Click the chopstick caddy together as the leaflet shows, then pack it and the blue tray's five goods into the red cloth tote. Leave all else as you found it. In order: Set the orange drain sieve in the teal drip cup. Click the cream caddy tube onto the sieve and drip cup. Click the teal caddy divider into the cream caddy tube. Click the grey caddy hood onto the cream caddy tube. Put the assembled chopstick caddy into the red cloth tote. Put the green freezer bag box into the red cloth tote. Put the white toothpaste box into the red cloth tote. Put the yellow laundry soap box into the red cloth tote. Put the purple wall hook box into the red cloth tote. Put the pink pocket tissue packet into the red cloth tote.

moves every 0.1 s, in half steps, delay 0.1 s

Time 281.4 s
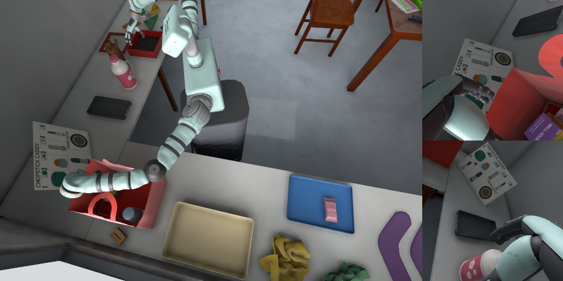C565 R377700509500600500422500437073t513496605i518582606m504582605e459660558 L345719307500600500579500439077t513505604i518416606m504417606e430692308

hold
hold
hold
hold
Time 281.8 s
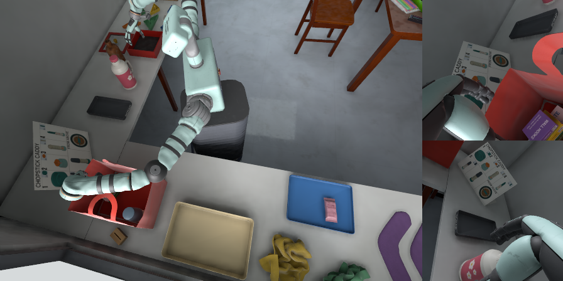C565 R377700509500600500422500437073t513496605i518582606m504582605e459660558 L346718306500600500578500437077t513505604i518416606m504417606e431691307

hold
L504498501
L504498501
hold
hold
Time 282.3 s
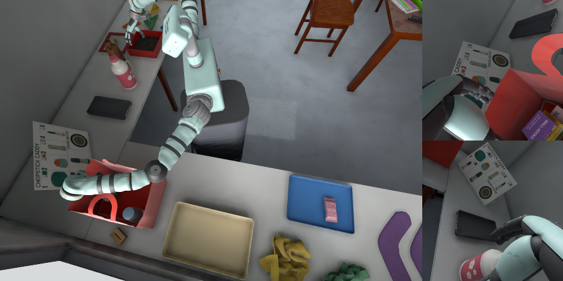C565 R377700509500600500422500437073t513496605i518582606m504582605e459660558 L346718306500600500578500437077t513505604i518416606m504417606e431691307

B499501502
B494503509
B487506519
L510496497500500500500 B481510530
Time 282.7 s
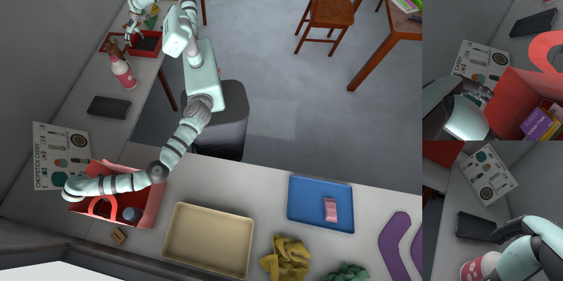C565 R376700507501600500424500435073t513496605i518582606m504582605e459660557 L350718304500600500579500439077t513505604i518416606m504417606e434691306

B475513539
B469515547
B463517555
L504496501 B459519562
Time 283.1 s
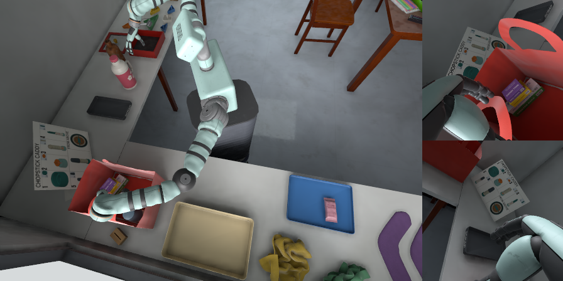C565 R381699488500600500433500426073t513496605i518582606m504582605e456660550 L382718283500600500586500450077t513505604i518416606m504417606e461691298

B456521568
B453522572
B450522575
B449523577
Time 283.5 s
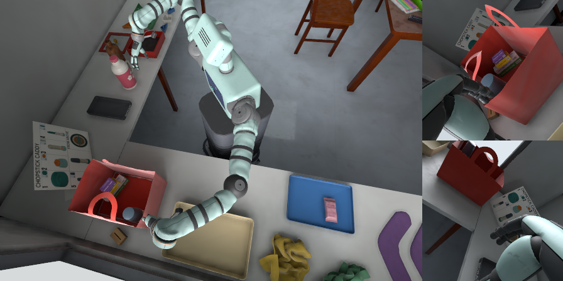C565 R393700460500600500450500413073t513496605i518582606m504582605e453660537 L437718259500600500595500469077t513505604i518416606m504417606e510691291

B449523578
B450522577
B451522575
B453522570
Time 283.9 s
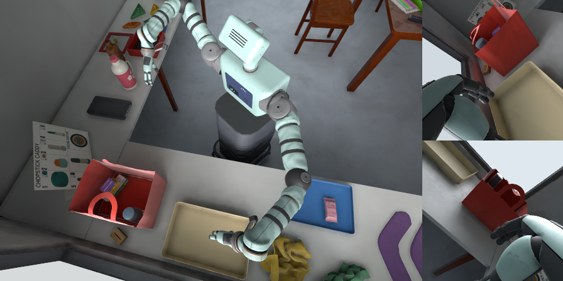C565 R414699432500600500472500404073t513496605i518582606m504582605e453660521 L505718248500600500600500493077t513505604i518416606m504417606e567691296

B457520565
B461518560
B465516553
B471514544
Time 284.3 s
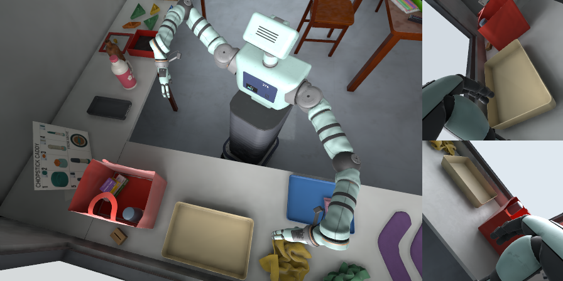C565 R435699413500600500492500400073t513496605i518582606m504582605e455660508 L561718251500600500599500513077t513505604i518416606m504417606e613691311

B477511535
B483508526
B490505516
B496503507
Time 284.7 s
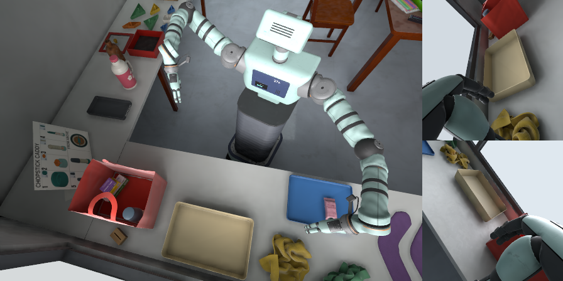C565 R447699406500600500502500400073t513496605i518582606m504582605e458660501 L588718257500600500597500523077t513505604i518416606m504417606e637691323

hold
hold
hold
hold
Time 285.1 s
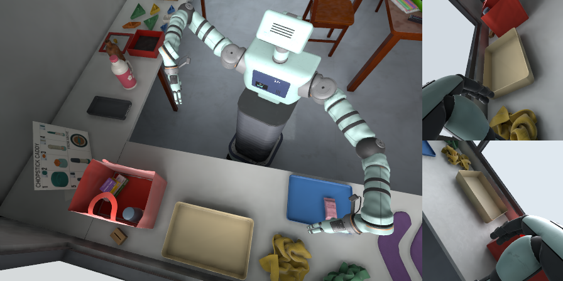C565 R447700405500600500503500400073t513496605i518582606m504582605e459660500 L589718257500600500597500523077t513505604i518416606m504417606e640691325

hold
hold
hold
hold
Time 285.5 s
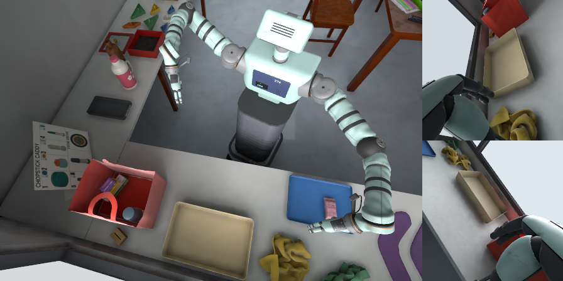C565 R448699405500600500502500400073t513496605i518582606m504582605e459660500 L590718257500600500597500523077t513505604i518416606m504417606e641691325

L519510511500508500500
L541526521500516500500
L554546528500520500500
L559562530500522500500
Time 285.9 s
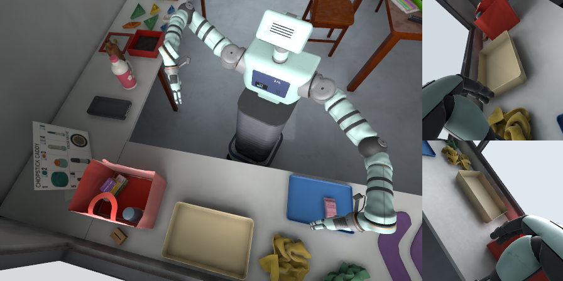C565 R447700405500600500502500400073t513496605i518582606m504582605e459660500 L595723260500600500599500515077t513505604i518416606m504416606e644693326

L562570529502522501500
L560572528502520501500
L556574527500516500500
L556574527500514500500
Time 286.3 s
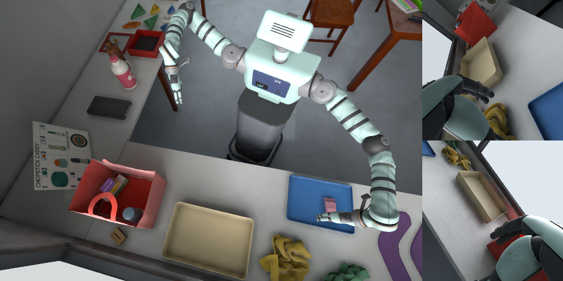C565 R447700405500600500502500400073t513496605i518582606m504582605e459660500 L608739266500600500600500500077t513505604i518416606m504416606e653699331

L558574528501512498500
L557574530501510498500
L555574529500510500500
L556574527500508500500
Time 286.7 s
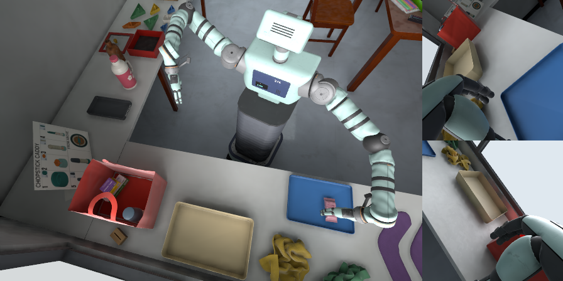C565 R447699405500600500502500400073t513496605i518582606m504582605e459660500 L621756271500600500600500491077t513505604i518416606m504416606e659706336

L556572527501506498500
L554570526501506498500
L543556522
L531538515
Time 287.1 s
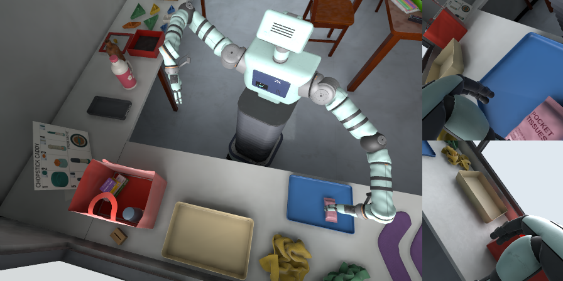C565 R447700405500600500502500400073t513496605i518582606m504582605e459660500 L633773277500600500599500486077t513505604i518416606m504417606e661713340

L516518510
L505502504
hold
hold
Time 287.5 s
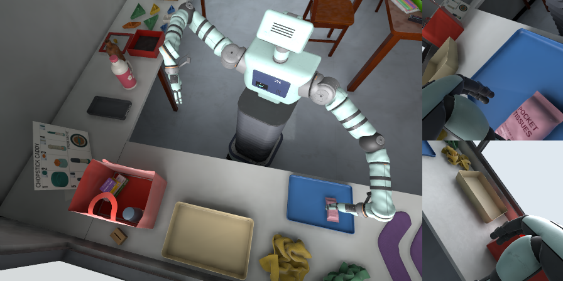C565 R448699405500600500502500400073t513496605i518582606m504582605e459660500 L637777278500600500599500486077t513505604i518416606m504416606e662716342

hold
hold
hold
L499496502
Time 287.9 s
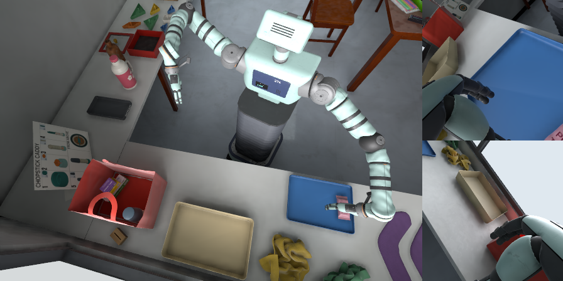C565 R447700405500600500502500400073t513496605i518582606m504582605e459660500 L637777278500600500599500486077t513505604i518416606m504416606e662716342

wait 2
L516496504
L536498507
L553498511
L560498511e502506505
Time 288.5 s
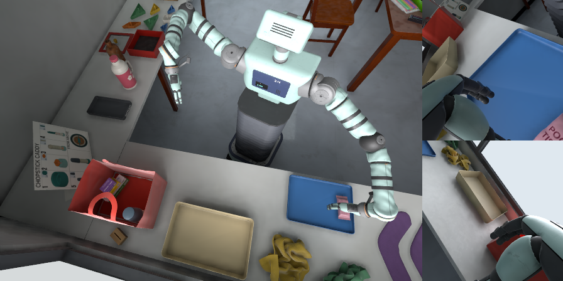C565 R447700405500600500502500400073t513496605i518582606m504582605e459660500 L640777278500600500599500486077t513505604i518416606m504416606e662716342

L552500510500498500500e499512504
L538500507500498500500
L519496505
hold
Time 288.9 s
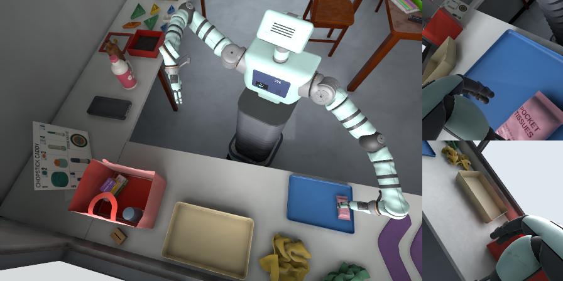C565 R448699405500600500502500400073t513496605i518582606m504582605e459660500 L652778280500600500599500487077t513505604i518416606m504417606e663717343

hold
L501514504500502500500t500497500i500502500m500502500
L502530505t500491500i500508500m500508500
L501540504500502500500t500488500i500511500m500511500
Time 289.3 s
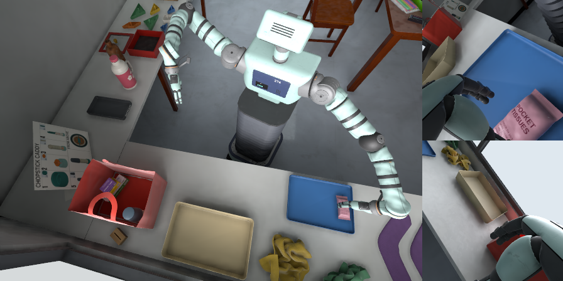C565 R447700405500600500502500400073t513496605i518582606m504582605e459660500 L652779280500600500599500486076t513505605i518416606m504417606e662717343

L501542503t500489500i500510500m500511500
L501536503t500489500i500510500m500511500
L499528502t500498500i500501500m500501500
L499514502t500494500i500503500m500502500
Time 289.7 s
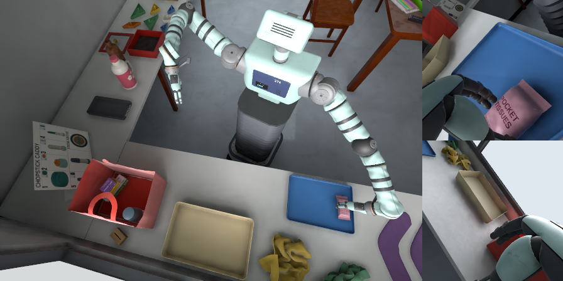C565 R447700405500600500502500400073t513496605i518582606m504582605e459660500 L653788281499600500599501485051t513492605i517429606m504429606e655722339

L499502502t500497500i500502500m499503500
hold
Li500504500
Lt500496499i500502499m500501499
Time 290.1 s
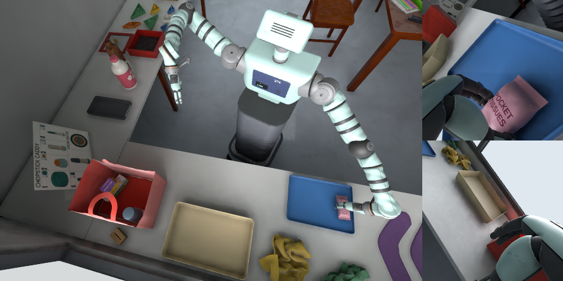C565 R447700405500600500502500400073t513496605i518582606m504582605e459660500 L652791281500600500599500485045t513489605i517431606m503432606e652722338

Lt500491499i500505499m500503499
Lt500488498i500507499m500504499
Lt500489499
Lm500504500
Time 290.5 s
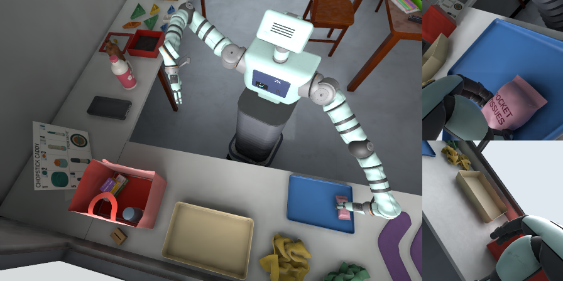C565 R447700405500600500502500400073t513496605i518582606m504582605e459660500 L652791281500600500599500485035t513483604i517436605m503435605e652722338

Lt500496500
Lt500498500m500503500
Lt500499500i500502500
Lt500499500
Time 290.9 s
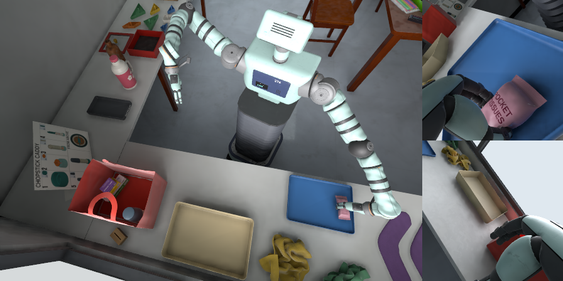C565 R447700405500600500502500400073t513496605i518582606m504582605e459660500 L652791281500600500599500485032t513481604i517437605m503437605e652722338

Lt500499500
Lt500499500i500501500
L501478503t500499500
L499454502
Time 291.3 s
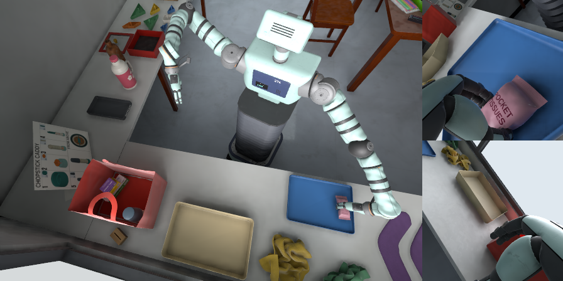C565 R447700405500600500502500400073t513496605i518582606m504582605e459660500 L652790281500600500599500485034t513483605i517436605m503438605e652722338

L496438501
L492432499
L477426487500498500500
L457422472500494500500
